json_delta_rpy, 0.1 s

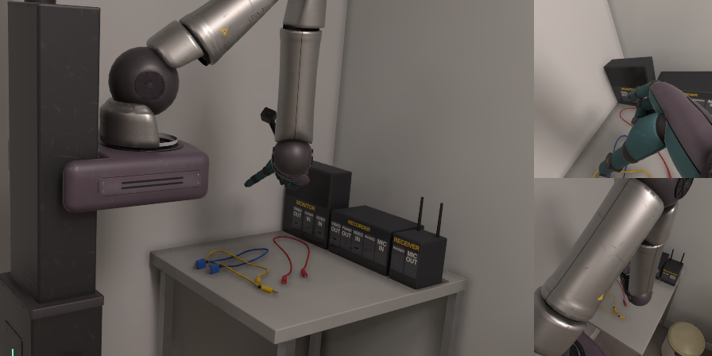R 444 131 223, -4 82 -57, 98 14 13, 71, tips 15 -12 123, 15 105 124, 6 43 75, -10 40 66, -22 39 60. Base. Camera -484 -1042 556, 60 77 -22, 79 -60 7

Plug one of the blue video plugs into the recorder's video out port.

{"arm": {"position": {"x": -9.6, "y": 0.1, "z": -18.4}, "rotation": {"roll": -2.7, "pitch": 0.8, "yaw": 2.3}}}
